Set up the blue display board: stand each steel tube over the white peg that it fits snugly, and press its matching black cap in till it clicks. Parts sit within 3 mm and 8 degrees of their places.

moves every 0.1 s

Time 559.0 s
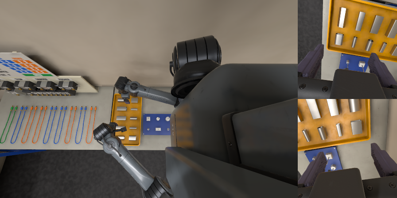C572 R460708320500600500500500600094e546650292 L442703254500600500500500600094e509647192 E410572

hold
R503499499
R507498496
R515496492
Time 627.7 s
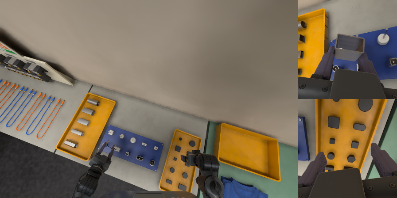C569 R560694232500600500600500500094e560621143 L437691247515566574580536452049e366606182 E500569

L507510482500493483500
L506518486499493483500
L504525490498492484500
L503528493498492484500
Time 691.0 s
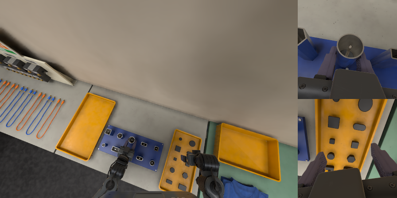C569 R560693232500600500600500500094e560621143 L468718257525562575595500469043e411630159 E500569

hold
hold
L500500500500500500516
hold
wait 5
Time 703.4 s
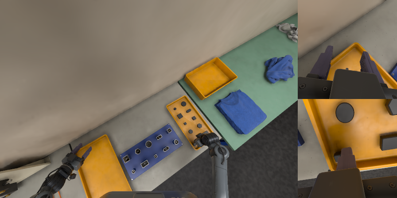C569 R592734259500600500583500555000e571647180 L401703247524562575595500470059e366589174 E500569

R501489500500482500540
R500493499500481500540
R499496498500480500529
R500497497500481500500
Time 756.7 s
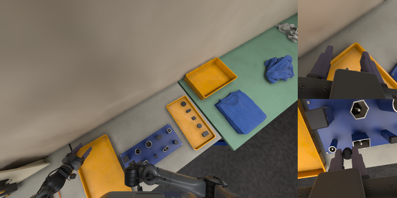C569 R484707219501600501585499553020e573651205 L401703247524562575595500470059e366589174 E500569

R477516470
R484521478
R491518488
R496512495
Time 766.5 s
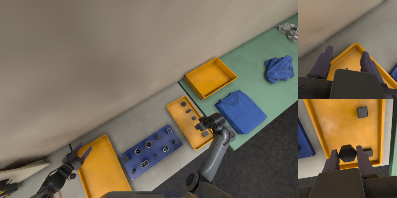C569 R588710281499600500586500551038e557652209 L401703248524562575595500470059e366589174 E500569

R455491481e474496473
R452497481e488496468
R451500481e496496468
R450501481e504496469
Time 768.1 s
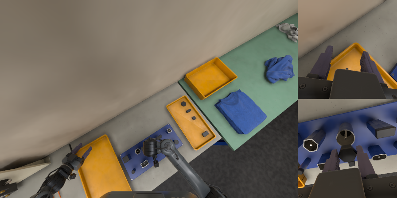C569 R502709247500600500585500552038e570651194 L401703247524562575595500470059e366589174 E500569

R457500485
R464500486499499500500
R470500489
R477502492
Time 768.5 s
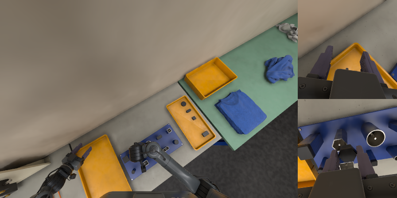C569 R486709241500600500585500553038e563652202 L401703247524562575595500470059e366589174 E500569

R485505494
R492506496
R497505499
R499503500
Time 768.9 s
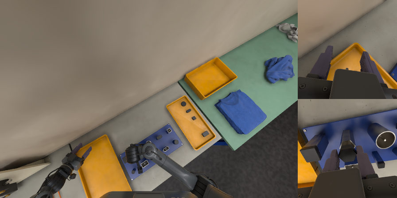C569 R483711240500600500585500553038e562652205 L401703247524562575595500470059e366589174 E500569

hold
hold
hold
R500503501
R500506500501500501500
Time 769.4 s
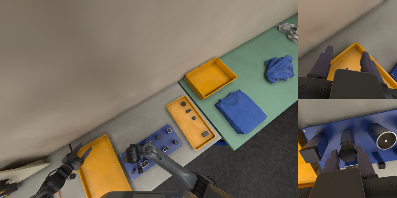C569 R483712240500600500585500553038e562652206 L401703247524562575595500470059e366589174 E500569

R501506500
R501505501
R499505500
R499505500
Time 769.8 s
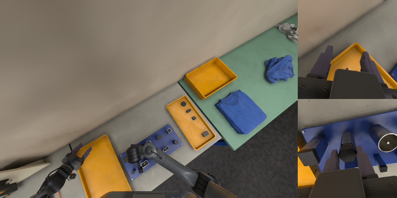C569 R483715240499600500585501553038e564652209 L401703247524562575595500470059e366589174 E500569

R500506500
R501507500
R500508500
R500507500
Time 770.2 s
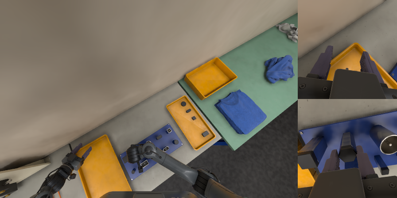C569 R483717240499600500585500553038e564652211 L401703247524562575595500470059e366589174 E500569

R501507501
hold
hold
R500502500
R500498500
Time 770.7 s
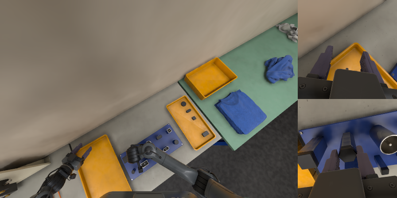C569 R483717240499600500585500553038e564652211 L401703248524562575595500470059e366589174 E500569

R500497500
R500496500
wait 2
R500498500
R500500500500500500516
R500501500
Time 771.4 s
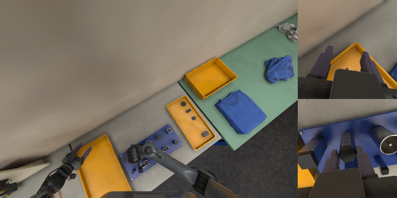C569 R483717240499600501585500553038e564652211 L401702247524562575595500470059e366589174 E500569

hold
hold
hold
hold
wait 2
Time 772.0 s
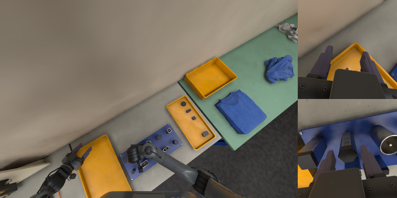C569 R483717240499600500585500553054e564652211 L401703247524562575595500470059e366589174 E500569

R501494501
R502489502
R507486504
R514487507e497499483
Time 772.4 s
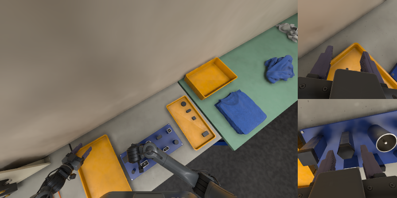C569 R484713241499600500585501553054e564652207 L401702247524562575595500470059e366589174 E500569

R522492511e501499485
R527497516500500500510e508499486
R535500520e511498485
R542501522
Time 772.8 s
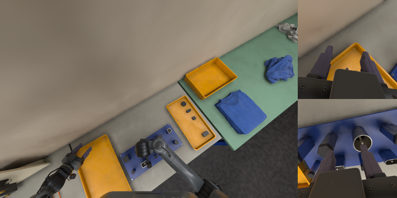C569 R497711248499600500585501553054e567652200 L401702247524562575595500470059e366589174 E500569

R544500524
R545500525
R545500526
R546500526
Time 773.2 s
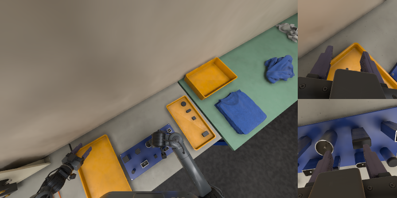C569 R517711259499600500585501553064e568650193 L401703247524562575595500470059e366589174 E500569

R546500526
R546500525500501499500
R545500526
R545500526
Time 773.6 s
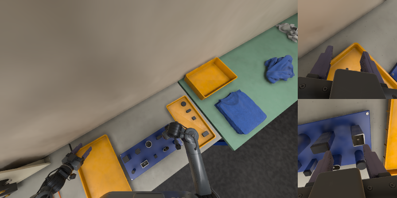C569 R535711269499600500585501552064e561650192 L401703247524562575595500470059e366589174 E500569

R546499526
R546499526
R546500527
R546499527
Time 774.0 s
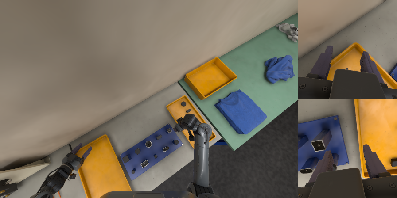C569 R558711282499600500585501552064e556651201 L401702247524562575595500470059e366589174 E500569

R546499527
R545500526500500499500
R545503525
R543508524
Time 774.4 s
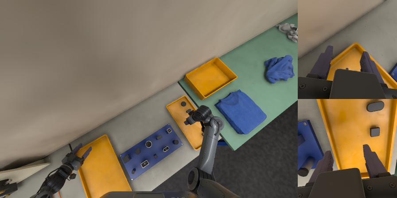C569 R578712293499600499585501552064e561652214 L401702247524562575595500470059e366589174 E500569

R537517521
R531526517
R524532512
R516532509
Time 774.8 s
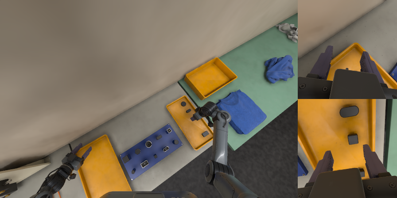C569 R591721301500600499585501552064e581649221 L401703247524562575595500470059e366589174 E500569

R508525504
R503515501
R500507500
hold
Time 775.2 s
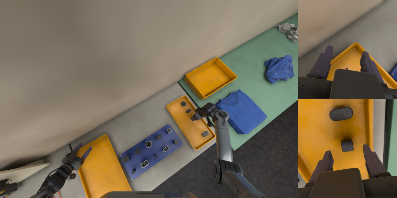C569 R595730302500600499585500552064e587647223 L401703247524562575595500470059e366589174 E500569

hold
hold
R500506500500501500478
R500513499500502500500
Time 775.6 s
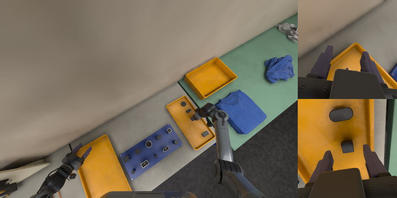C569 R594732302500600500586500551064e588647223 L401703247524562575595500470059e366589174 E500569

R500516499
R500516500
R500513501
R500508500
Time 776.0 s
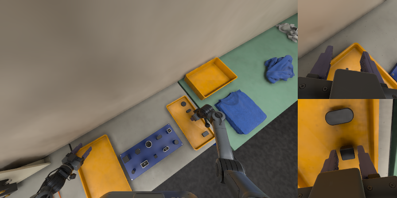C569 R594738302500600500586500551042e589646224 L401703247524562575595500470059e366589174 E500569

R500504499
hold
hold
R500500500501500500460
